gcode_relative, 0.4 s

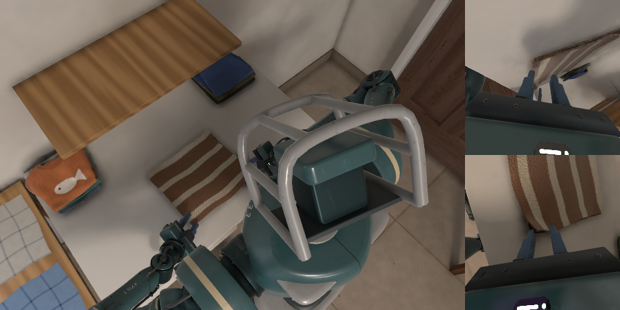R 301 -141 823, 42 39 -82, 90 -4 44, 29. L 291 132 826, 38 -71 -60, 83 -2 55, 32. Base. Camera 2 221 1891, 32 -29 -90, -66 -75 1

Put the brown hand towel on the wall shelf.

T1 G91 G1 X-3.4 Y-7.3 Z14.0 A0.5 B13.3 C-3.2 S34.7
T2 G91 G1 X-6.3 Y12.4 Z13.6 A2.9 B0.1 C-0.2 S31.7
